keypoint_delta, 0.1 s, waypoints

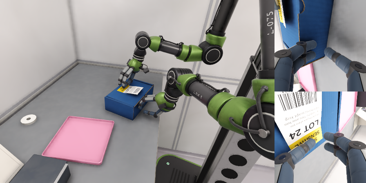R -45 408 714, -47 69 -54, -32 -71 -63, 15, tips 0 -18 146, 12 15 147, -12 14 146. L 60 461 589, -69 64 35, 57 77 -29, 15, tips 0 17 145, 12 -16 147, -12 -16 146. Base. Camera 512, 3 53 85, 100 -6 0

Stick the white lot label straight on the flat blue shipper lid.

R515507494506517516492485487t500478503i500500500m500500500 L494504503502503497497496500t500501500i500499500m500500500 B500500500
